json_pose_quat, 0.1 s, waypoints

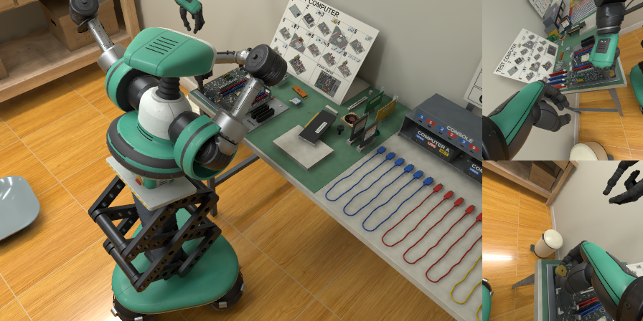R 357 200 885, 1 -1 -100, 52 85 -1, 7, tips 13 32 124, 15 64 126, 6 44 63, -10 42 56, -22 41 51. L 455 365 1025, 1 0 -100, -49 87 -1, 13, tips 15 -33 125, 24 -61 126, 7 -61 126, -10 -41 66, -21 -39 59. Base. Camera -416 -951 1964, 44 51 -74, 76 -65 -1
{"right": {"position": [0.357, 0.200, 0.885], "rotation": [0.005, 0.270, 0.963, -0.005], "gripper": 0.007, "thumb": [0.013, 0.032, 0.124], "index": [0.015, 0.064, 0.126], "middle": [0.006, 0.044, 0.063], "ring": [-0.010, 0.042, 0.056], "little": [-0.022, 0.041, 0.051]}, "left": {"position": [0.455, 0.365, 1.025], "rotation": [0.005, -0.253, 0.967, -0.002], "gripper": 0.013, "thumb": [0.015, -0.033, 0.125], "index": [0.024, -0.061, 0.126], "middle": [0.007, -0.061, 0.126], "ring": [-0.010, -0.041, 0.066], "little": [-0.021, -0.039, 0.059]}, "base": [0.000, 0.000, 0.000]}

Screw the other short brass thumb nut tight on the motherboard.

{"right": {"position": [0.354, 0.200, 0.886], "rotation": [0.004, 0.572, 0.820, -0.002], "gripper": 0.000, "thumb": [0.016, 0.045, 0.120], "index": [0.018, 0.045, 0.119], "little": [-0.021, 0.041, 0.052]}, "left": {"position": [0.455, 0.365, 1.024], "rotation": [0.007, -0.259, 0.966, -0.003], "gripper": 0.014, "thumb": [0.015, -0.032, 0.125], "middle": [0.007, -0.060, 0.126], "little": [-0.021, -0.040, 0.059]}, "base": [0.000, 0.000, 0.001]}
